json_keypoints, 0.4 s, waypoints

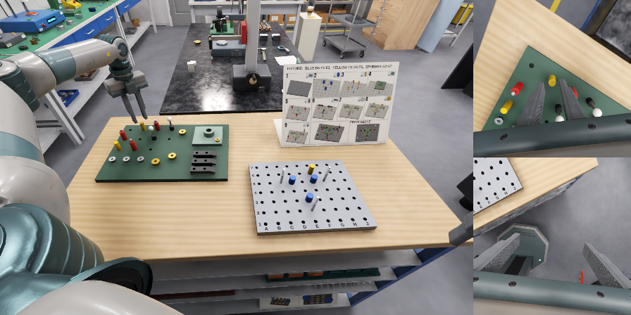R 453 -259 224, 0 0 -100, 0 -100 0, 128. L 542 742 79, 0 -1 -100, 95 -30 0, 30. Base. Head 31 45. Camera 125 44 574, 61 36 -71, 51 -86 0
{"right": {"points": [453.7, -259.2, 343.8, 453.5, -185.3, 223.7, 453.4, -333.3, 223.8]}, "left": {"points": [542.2, 742.4, 198.5, 566.2, 734.2, 78.5, 518.1, 749.2, 78.5]}, "base": [0.0, 0.0, 0.000], "head": [0.540, 0.784]}

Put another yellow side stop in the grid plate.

{"right": {"points": [453.6, -259.5, 343.8, 453.3, -185.5, 223.8, 453.3, -333.5, 223.8]}, "left": {"points": [542.3, 742.5, 164.8, 566.6, 735.1, 44.9, 518.5, 750.0, 44.8]}, "base": [0.1, -0.1, 0.000]}
